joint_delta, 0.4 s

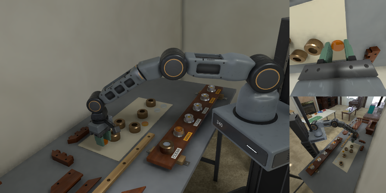R joints 25 75 47 0 58 26, 616 -264 862, 0 0 -100, 79 62 0, 35. Torso joints 587. Base. Camera 705 584 1474, -29 -85 -45, -93 36 -6

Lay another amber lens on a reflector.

R567305796500399433497 B500500500
